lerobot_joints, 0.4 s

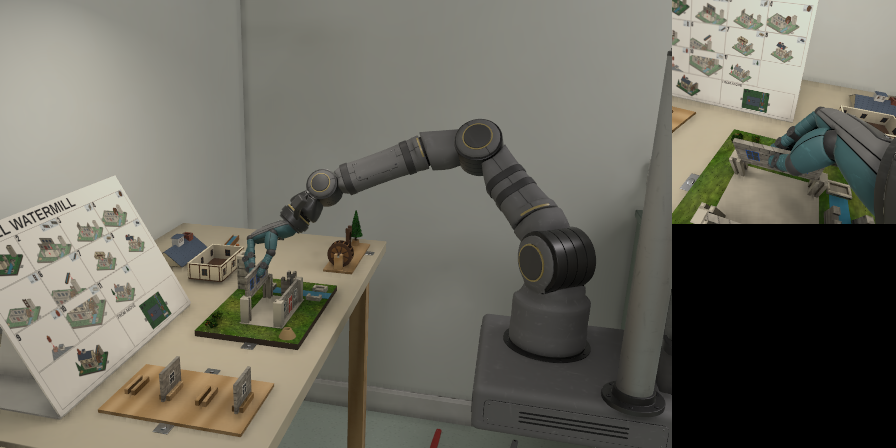R joints 53 49 57 87 -8 28 9, 614 0 93, 2 61 -80, 99 -13 -8, 2, tips 12 30 105, 19 43 106, 6 46 105. Torso joints 506. Base. Camera 155 1111 566, 25 -92 -30, -97 -26 1
{"j1.pos": 52.9, "j2.pos": 48.8, "j3.pos": 57.4, "j4.pos": 87.0, "j5.pos": -8.0, "j6.pos": 27.9, "j7.pos": 8.5, "grip.pos": 2, "thumb_x.pos": 12.1, "thumb_y.pos": 29.8, "thumb_z.pos": 105.0, "index_x.pos": 19.3, "index_y.pos": 43.0, "index_z.pos": 105.7, "middle_x.pos": 5.6, "middle_y.pos": 45.7, "middle_z.pos": 105.4, "t1.pos": 505.8, "forward.pos": 0.0, "left.pos": 0.0, "turn_left.pos": 0.0}

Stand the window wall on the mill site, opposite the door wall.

{"j1.pos": 53.4, "j2.pos": 52.3, "j3.pos": 57.3, "j4.pos": 87.5, "j5.pos": -7.9, "j6.pos": 26.0, "j7.pos": 6.7, "grip.pos": 0, "thumb_x.pos": 13.1, "thumb_y.pos": 34.5, "thumb_z.pos": 104.0, "index_x.pos": 19.6, "index_y.pos": 44.7, "index_z.pos": 105.0, "middle_x.pos": 5.3, "middle_y.pos": 43.9, "middle_z.pos": 105.1, "t1.pos": 505.8, "forward.pos": 0.1, "left.pos": -0.1, "turn_left.pos": 0.0}
